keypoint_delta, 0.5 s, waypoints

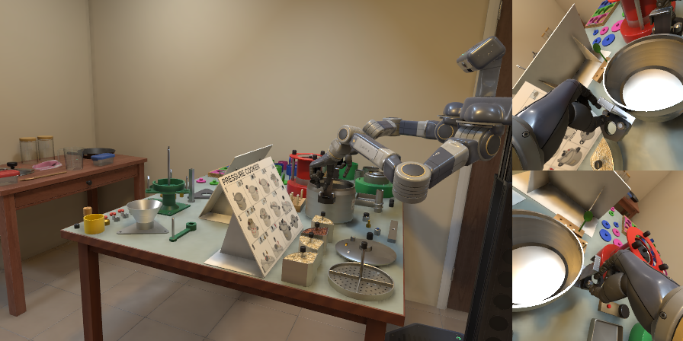R 395 331 1528, 0 100 0, -87 0 49, 6, tips 15 32 125, 15 61 125, 6 44 73, -10 40 65, -21 39 58. L 266 330 1301, 0 100 0, 66 0 -76, 6, tips 15 -31 125, 16 -61 126, 7 -44 73, -10 -41 63, -22 -40 58. Base. Camera 493, 1 21 98, 100 -4 0

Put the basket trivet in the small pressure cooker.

R499484500506499499498500503t500500500i500501500m500500501r500500502l500500500 L500494499497500506503499500t500499500i500499500m500500501r500501503l501500501 B500500500
